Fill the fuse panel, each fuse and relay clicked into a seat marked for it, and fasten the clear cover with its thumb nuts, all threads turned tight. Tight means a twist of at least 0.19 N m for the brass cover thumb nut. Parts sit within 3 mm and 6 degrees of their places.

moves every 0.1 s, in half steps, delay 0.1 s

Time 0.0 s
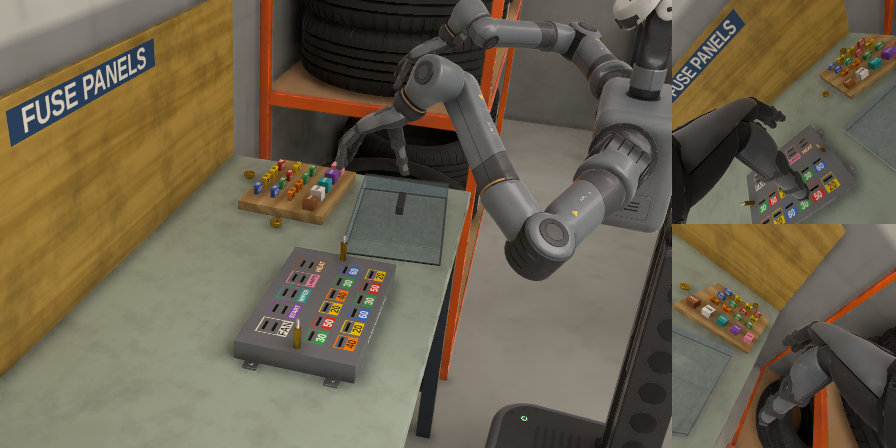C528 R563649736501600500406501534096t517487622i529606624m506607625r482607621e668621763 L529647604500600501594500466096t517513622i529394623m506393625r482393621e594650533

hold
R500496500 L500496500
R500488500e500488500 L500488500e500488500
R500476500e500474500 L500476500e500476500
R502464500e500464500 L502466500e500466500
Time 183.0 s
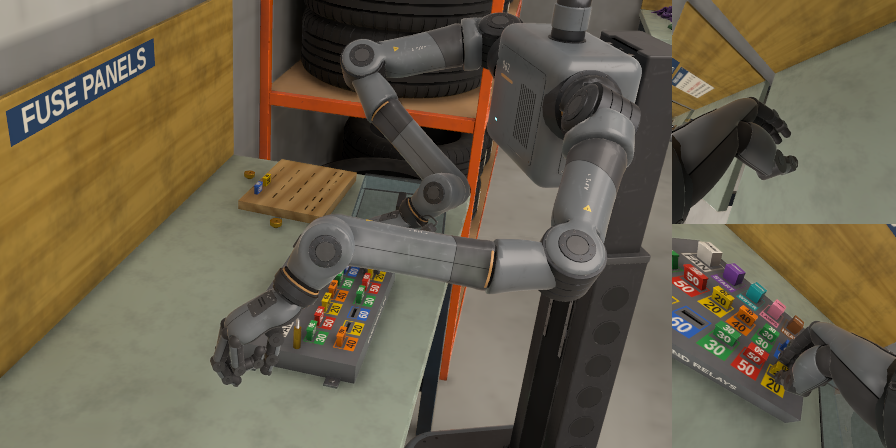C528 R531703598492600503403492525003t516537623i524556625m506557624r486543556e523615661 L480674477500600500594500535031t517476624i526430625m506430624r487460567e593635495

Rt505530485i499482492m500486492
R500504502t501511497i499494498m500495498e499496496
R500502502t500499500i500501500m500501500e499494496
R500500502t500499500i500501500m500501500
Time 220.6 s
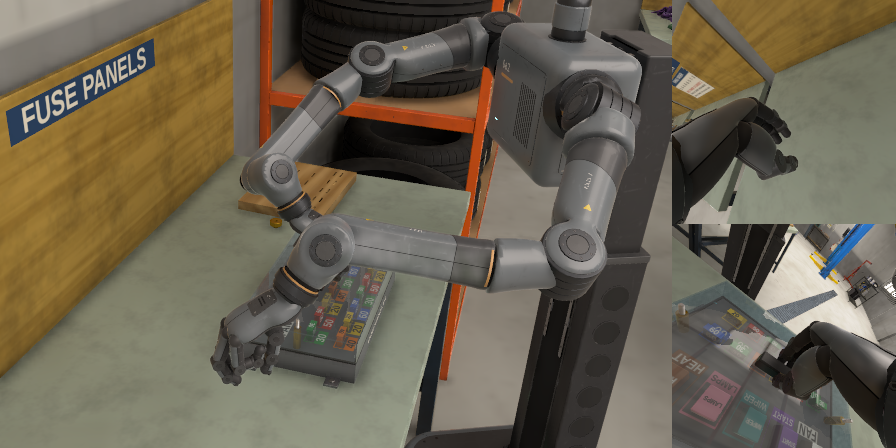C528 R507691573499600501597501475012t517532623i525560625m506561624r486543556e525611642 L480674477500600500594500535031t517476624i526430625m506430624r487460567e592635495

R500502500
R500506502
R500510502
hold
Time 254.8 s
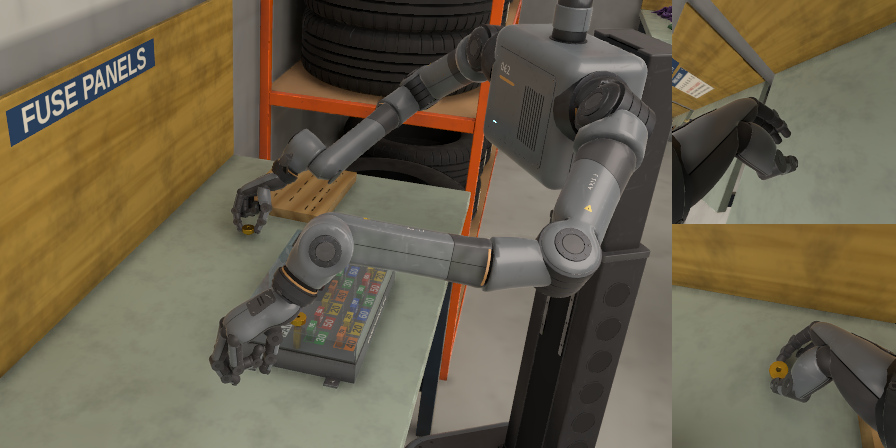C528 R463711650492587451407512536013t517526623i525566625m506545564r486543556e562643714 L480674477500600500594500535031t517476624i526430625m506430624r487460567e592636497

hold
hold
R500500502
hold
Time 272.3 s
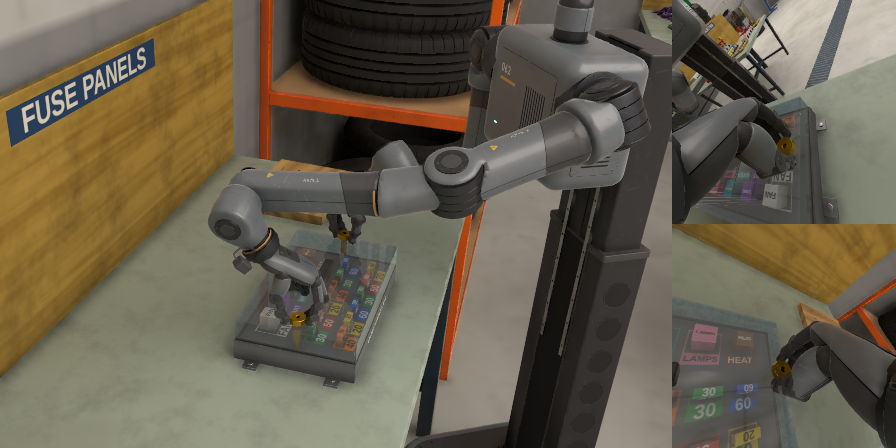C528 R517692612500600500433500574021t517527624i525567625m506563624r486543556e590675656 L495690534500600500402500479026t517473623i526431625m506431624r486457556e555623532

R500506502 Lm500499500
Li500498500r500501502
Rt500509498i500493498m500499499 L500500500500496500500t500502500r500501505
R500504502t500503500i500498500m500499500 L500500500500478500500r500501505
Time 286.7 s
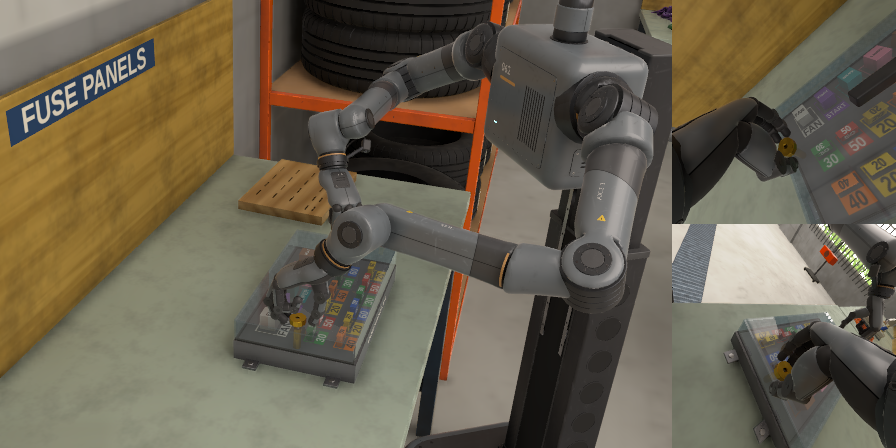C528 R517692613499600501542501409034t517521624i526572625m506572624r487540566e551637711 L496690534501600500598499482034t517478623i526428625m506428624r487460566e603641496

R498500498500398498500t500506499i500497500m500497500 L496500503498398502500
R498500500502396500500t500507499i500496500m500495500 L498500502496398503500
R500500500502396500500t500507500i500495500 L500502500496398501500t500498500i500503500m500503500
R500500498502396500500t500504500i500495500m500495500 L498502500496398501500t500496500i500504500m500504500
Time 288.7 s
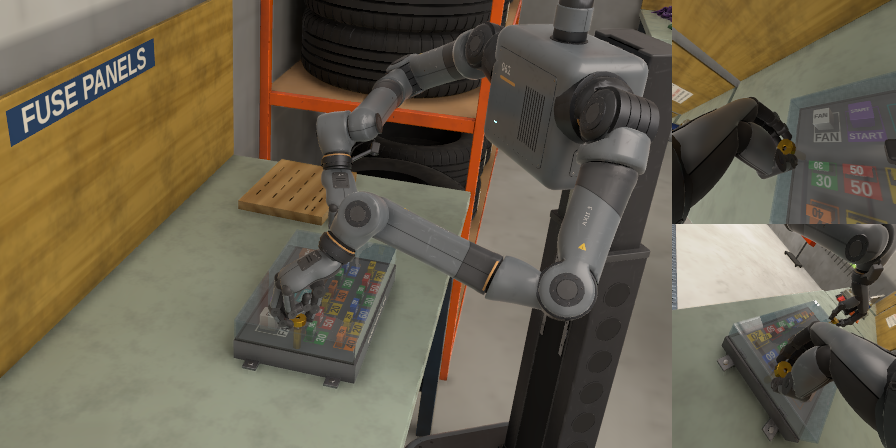C528 R517692612501600500505500400022t517527624i525565625m506566625r487541559e553635713 L495690535500600500598500522022t517474623i525436625m506436625r487460561e603662518

R498502500500602502500r500501498 L504502497502604500500
R496502501500602502500e585592465 L504504497502604498500m500508497r500499498
R496502503500604502500 L503502495500604498500e461446464
R496502503502604500500 L503502495502604500500
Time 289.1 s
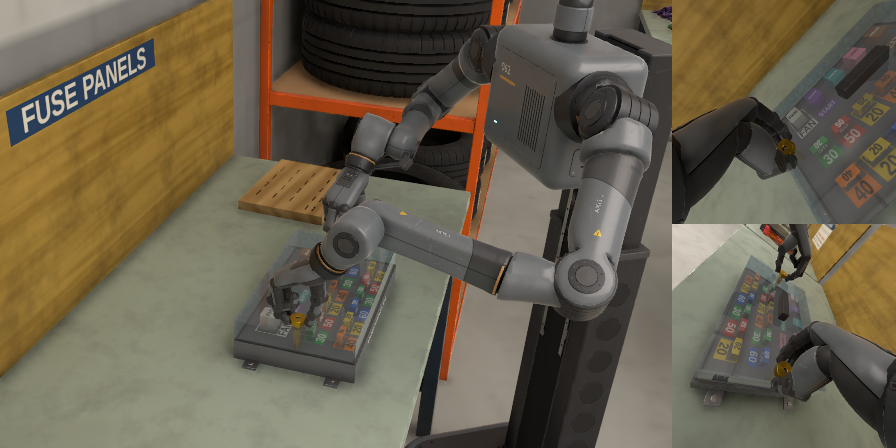C528 R517692612500600499434500425022t518527624i525566625m506566625r487542556e570649713 L496690535500600499585500448022t517474623i525436625m506436625r487459559e603650503

R496502503502604500500 L503502495502604500500r500499498
R496502503502604502500 L501502494500604498500
R498502500500604500500e520558391 L501502494500606498500
R499502496500604500500t508513497m500500499r500501500 L501502494502604498500
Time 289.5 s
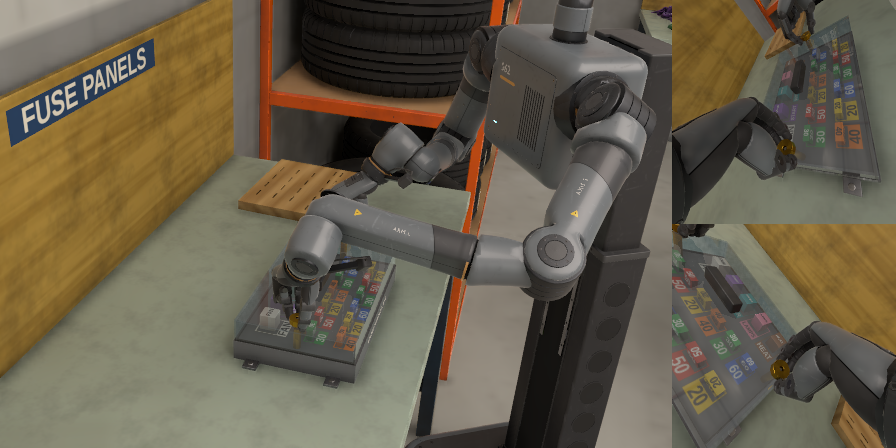C528 R517692613500600500400500495020t511527623i525566625m506561623r487542556e582667694 L496690534500600500524500403022t517474623i525436625m506436625r487458557e589641502

R500500490500602500500t508515497i499491498m500498499 L499500494502602498500
R500500486500588500500t509511498i500494499m500499500r500500501 L499500492500604500500
R499500484500566500500t507501500i500501500m500505501r500499505e509512399 L499500492500604500500
R496500487500540500500t506493501i501507500m500511502r500498508e512504429 L497500494500604498500
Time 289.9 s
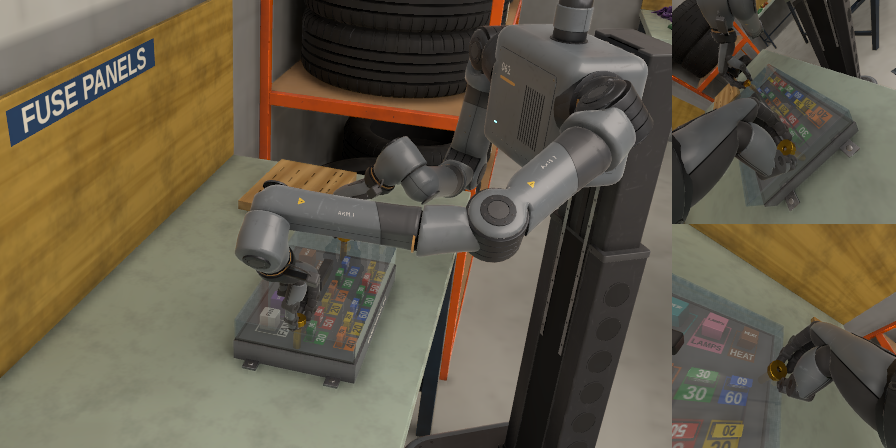C528 R517692614500600500421500561014t509531622i525564624m506559622r486543557e585675670 L496691534499600500449500414022t517475623i525437625m506436624r487458556e569632514

R494502489500516498500t506491501i501508500m500512502r500500507 L495500495498602498500m500507498r500499500
Rt507493501i501507500r500499505 L495498497498588500500t501495499i500503499m500503499
Rt506495500i500503500r500499504 L496498499498568500500t500501500i500500499m500501500r500501500e479476530
R498502498t505496500i500501500 L496498499498542500500i500499500m500500499r500501500
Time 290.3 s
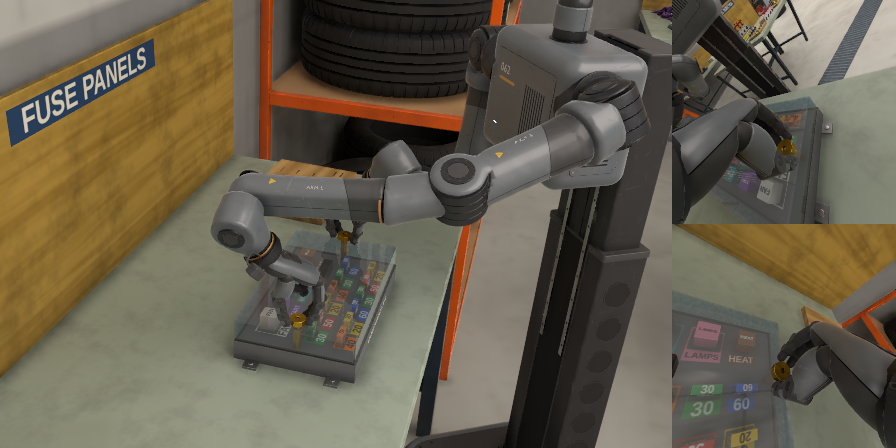C528 R517692613500600500429500570033t515522623i526572624m506571624r487541565e587675661 L496691533500600501406500467023t516475623i525436625m506435625r486457556e557625529

Rt504497500 Lt500502500i500499500m500499499
Lt500503500i500499500m500499499
Rt499501500 L500502498500500500500t500504500i500498500m500498500
R500502500500500500500t498506500i500498500m500497500r500500498 L500502500i501492499m500495499r500501504
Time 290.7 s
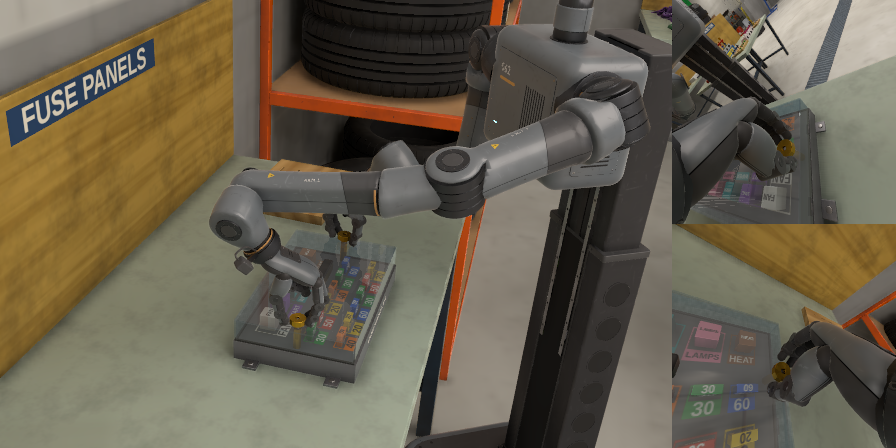C528 R517692612500600500428500570036t520519623i526572624m506572624r487540567e587675661 L495690533500600500402500479028t516477623i525434625m506432625r487458556e555622530

Rt498512499i500496500m500495499r500500497 Lt501501501i501493500m500494500r500502506
Rt499514498i500494499m500494498 Li500496500m500496500r500502506
R500502500t500509498r500500497 Lm500499500r500501506
Rt500506499m500498500r500500497 L499502504t500499500m500501500r500500505
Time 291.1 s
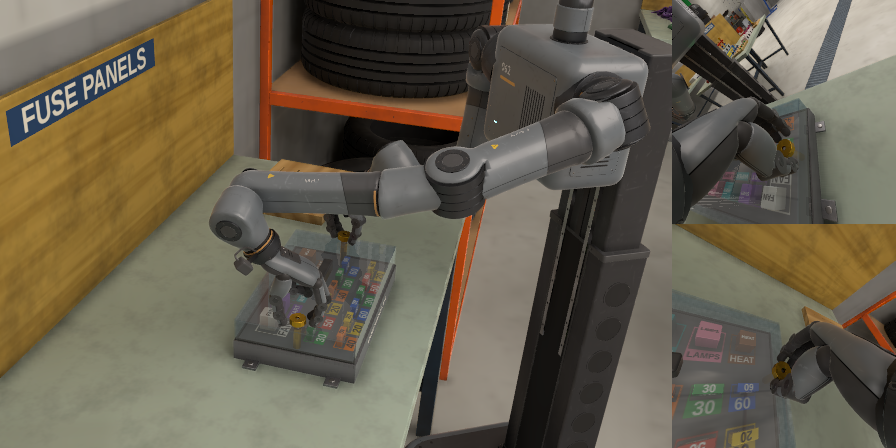C528 R517692612500600499428500570025t518525623i525568624m506567623r487540564e587675661 L496691533500600500402500479036t517479624i526427625m506427625r487460562e555623531

Rt499495501i500505501m500506502r500500503
Rt499494501i501506501
Rt499494501
Rt499496500i500502500
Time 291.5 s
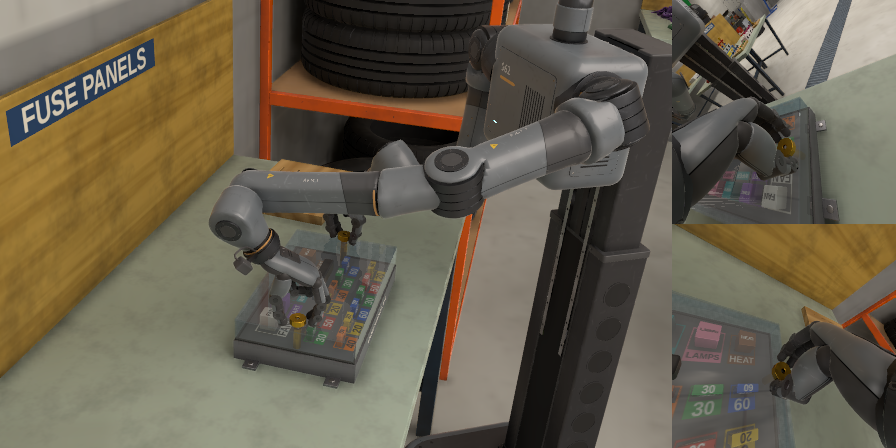C528 R517692612500600499429500570033t517522624i526572625m506571625r487540566e587675661 L495691534500600500402500479034t517478624i526428625m506428625r487460566e555623531

Rt499497500
R500502500502494500500i500499500 L500498498500496500500
R500500500502476500500 L500498500500476500500
R500500500500452500500 L500498500500452500500
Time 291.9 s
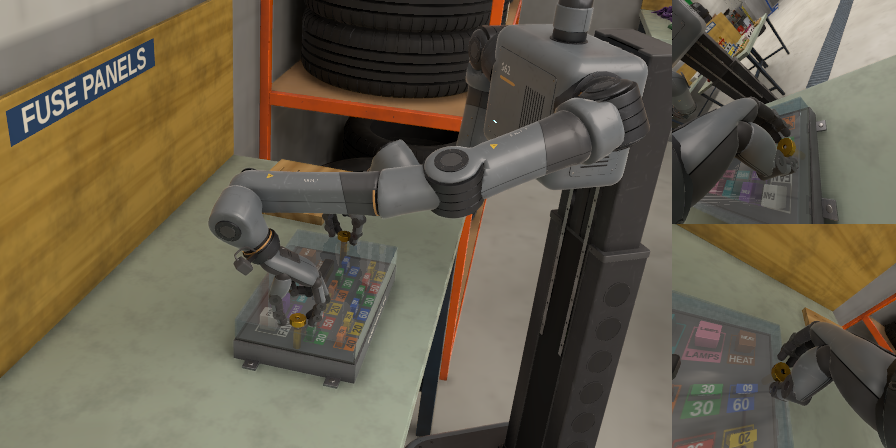C528 R517692612500600500426500567035t517520624i526572625m506572625r487540567e587675661 L495691534500600500403500476034t517478624i526428625m506428625r487460566e555623531

R500500500500426500500 L502500500500428500500
R502498500500406500500e495480612 L502498500500408500500e540514426
R502498500500398502500t500501500 L504498499500400502500
R502498500500396502500 L502498500500398502500
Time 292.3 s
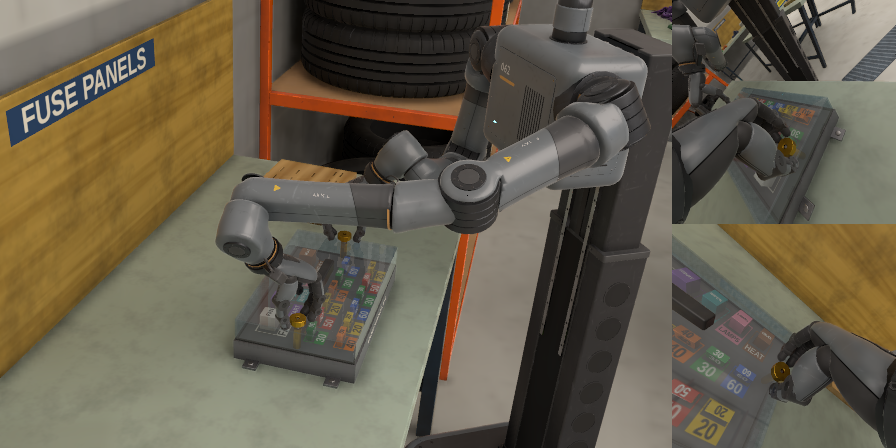C528 R517692612500600500401500514036t516519624i526572625m506572625r487540567e586673678 L495690534500600499433499426034t517478624i526428625m506428625r487460566e560625522

R502496500500396500500t500502500 L502498500500398502500
R500496500500396500500e461432604 L502498500500398502500e590526424
R500498500498398500500 L500498502502398502500
R500498500498398498500 L500500502502398502500
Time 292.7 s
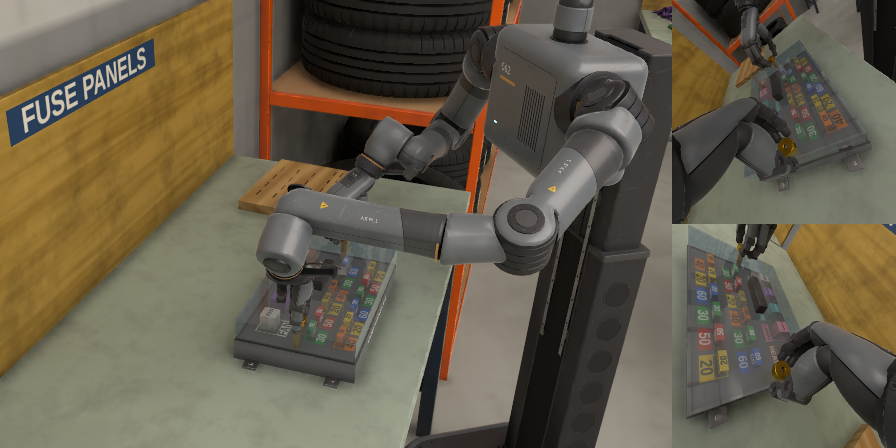C528 R517692612500600501420501440035t516521624i526572625m506572625r487540567e580662702 L496690533500600499504499400034t517478624i526428625m506428625r487460566e577631504

R500498500500398498500 L500502502500398502500
R498496500498398500500 L500502502498398502500
R496498503498400500500e417430512 L500500502500402502500
R496498503500400498500 L501500504501402504500
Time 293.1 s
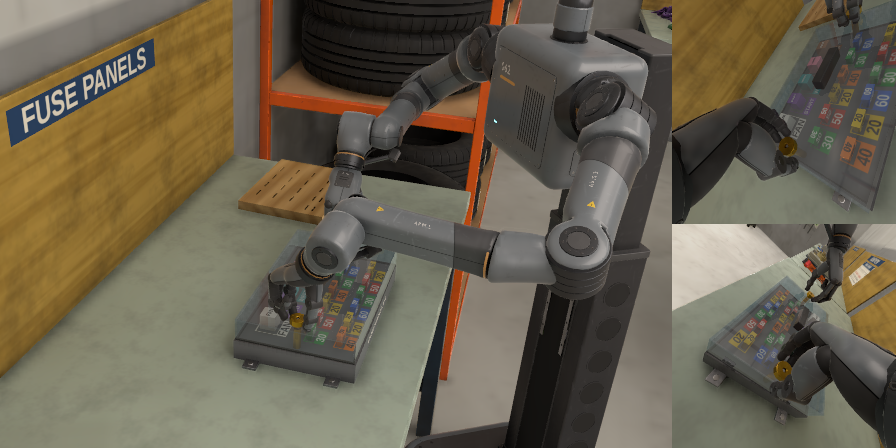C528 R517692612499600501484501401034t516521624i526572625m506572625r487540567e563643714 L496690534501600499573498431034t517478624i526428625m506428625r487460567e596634495

R498496500500400498500 L499500506499400504500
R498496498500398498500 L499500506498400502500
R500498498500396498500 L499500504498398502500
R498500498500396498500t500503500i500497500m500497500 L496500503498398502500
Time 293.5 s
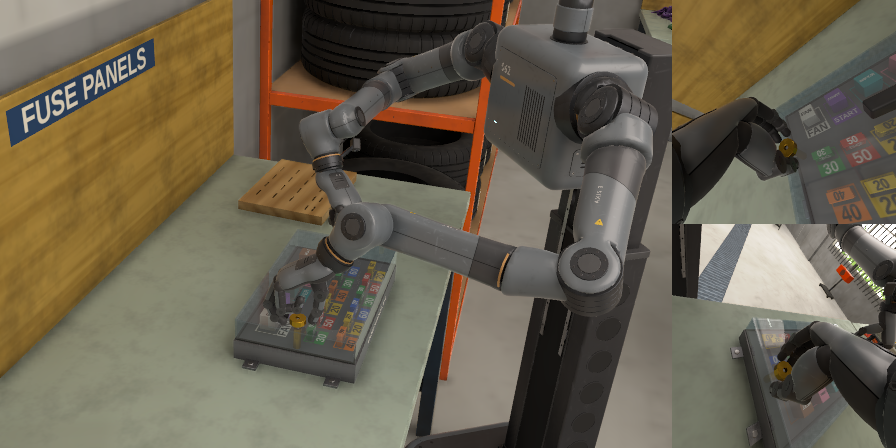C528 R517692613499600500557501418034t516521624i526572625m506572625r487540567e547636708 L496690534501600500600499499034t517478624i526428625m506428625r487460567e603643497

R498500498500396500500t500505500i500495500m500495500 L498500502498398502500
R500500500500398500500m500494500 L498500502498398502500t500497500i500503500m500503500
R500500500502398500500t500505500i500495500m500494500 L498500502496398501500t500495500i499505500m500505500
R500500500502400500500t500504500i500495500m500499500e456484430 L498500502496398501500t500495500i499506500m500505500
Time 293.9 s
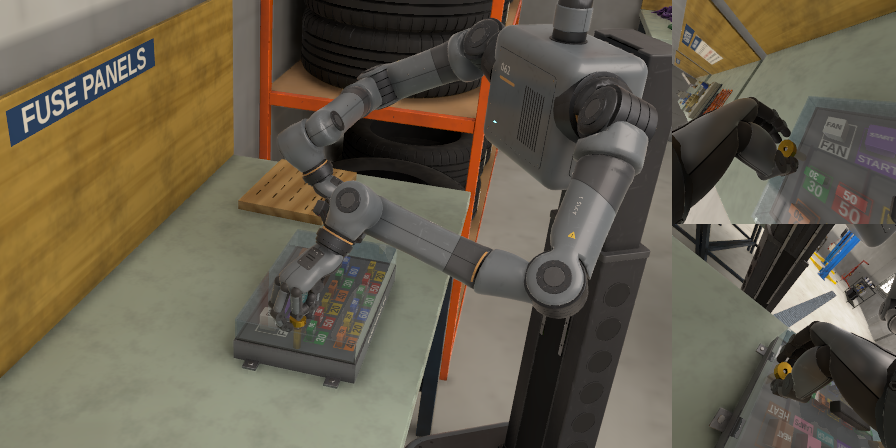C528 R517692613500600499598500482026t517525624i525567625m506567625r487540567e534636693 L495690534500600501572499570032t517477624i526429625m506429625r487460567e597655512

R498502498502418500500t500499500i500495500 L498500502498398500500t500500499i499506500m500505500
R498502498502444500500t500501500i500499500m500498500 L500502502498404498500t500501500i499506500m500505500e435498580
R500502500502486500500t500506498i500498499m500495498r500500499 L498498502498422498500i499506500m500505500e450500586
R500502500500526500500t500512497i500496498m500493497r500500497 L498498502498446500500t501497499i500502499m500501499e472514612
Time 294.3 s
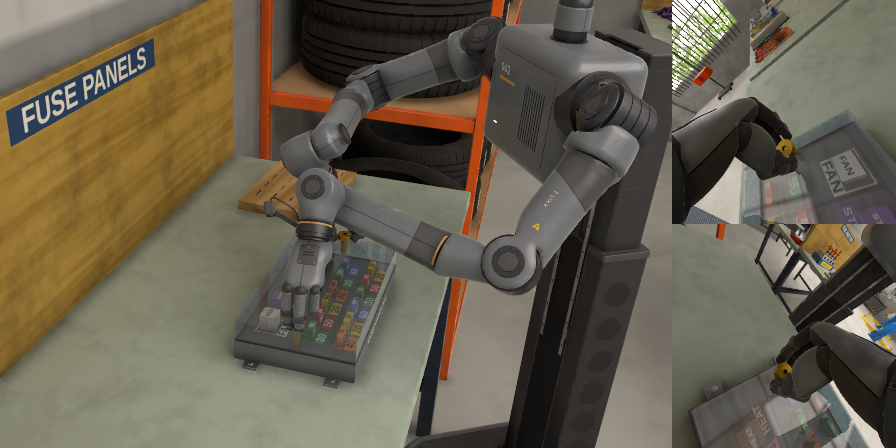C528 R517692613500600500594500533024t517525624i525565625m506566625r487540567e528634681 L495690534499600501506499600026t516477624i525436625m506434625r487460567e583658529

R500502500500560500500t501515496i500494498m500492497 L503502506498484498500t501491498i500503498m500503498r500500498e498518582
R502502500500588500500i499493498r500500497 L506504509497524496500t501487497i500504498m500505497r500500497
R502502498500600500500r500500497 L503502504500560498500i499507498m500507497
R500502498500604500500t502512497r500500497 L502502502500588500500r500500497
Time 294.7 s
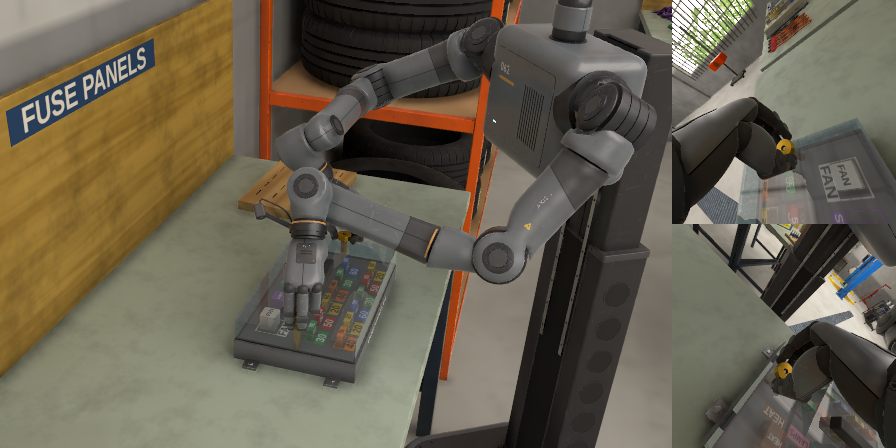C528 R517692613500600500600500493022t516527623i525565624m506566625r487540564e531635688 L494691534500600500498500600022t518473623i525436624m506434625r487460565e581661543

R498502498498604500500r500500497e554496578 L505502503500600500500r500500497
R498502500498606500500 L505502503500604498500
R496502501500606500500r500500497 L504502501500604498500t499490498r500500497e563494418
R496502501500604500500 L504502499500604498500
